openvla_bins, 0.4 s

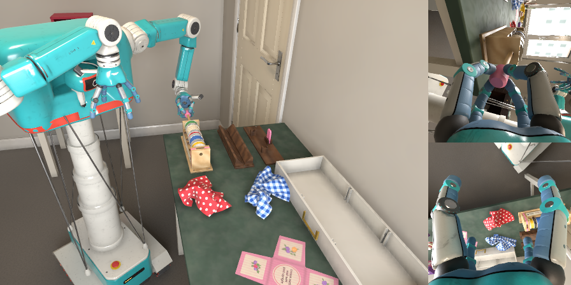R -285 -105 899, -2 84 54, 71 -37 60, 126, tips 0 -73 123, 72 0 123, 0 72 123, -72 0 123. L -125 -136 1436, 23 74 -63, 73 -56 -39, 20, tips 0 17 121, 17 0 121, 0 -17 121, -17 0 121. Base. Camera 739, 2 -84 -54

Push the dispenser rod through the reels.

128 128 128 128 128 128 255 128 128 128 128 128 128 128 128 128 128 128 128 137 149 96 128 128 129 9 128 128 128 128 128 128 128 128 128 128 128 128 128 128 128
